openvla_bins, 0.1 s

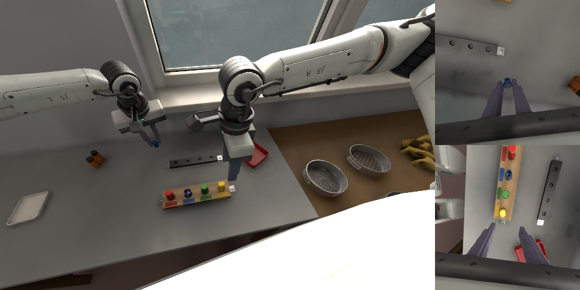R 35 66 431, 0 65 76, -19 -75 64, 56. L -236 -14 540, -10 49 87, -87 37 -31, 21. Base. Camera 492, 0 -65 -76

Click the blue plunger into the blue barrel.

140 119 135 128 128 128 112 138 136 119 128 132 132 20 128 128 128
